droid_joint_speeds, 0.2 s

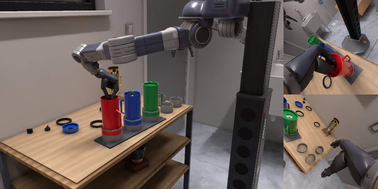R joints 92 77 -75 120 83 -74 3, 393 -309 348, -2 -2 -100, 93 37 -2, 96, tips 15 -12 123, 24 106 124, 6 107 125, -10 40 66, -22 40 59. L joints 58 82 -97 66 120 -94 -110, 444 312 235, -1 1 -100, 46 89 0, 4, tips 11 -32 124, 24 -52 125, 6 -51 123, -10 -43 56, -22 -42 51. Torso joints 668. Base. Camera -345 1141 615, 56 -77 -31, -81 -59 -1

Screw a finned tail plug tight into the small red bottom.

[0.01, 0.00, 0.00, 0.01, 0.00, 0.00, -0.01, 0.00, 0.000, 0.000, 0.000, 0.000, 0.000, 0.000, 0.000, 0.000, 0.000, 0.000, 0.000, 0.000, 0.000, 0.000, 0.000, 0.01, 0.02, 0.02, 0.04, 0.01, -0.01, 0.04, 1.00, -0.014, 0.063, 0.067, 0.016, -0.054, 0.029, 0.004, -0.048, 0.033, 0.001, 0.006, 0.011, -0.002, 0.005, 0.005, 0.000, 0.000, 0.000, 0.00]
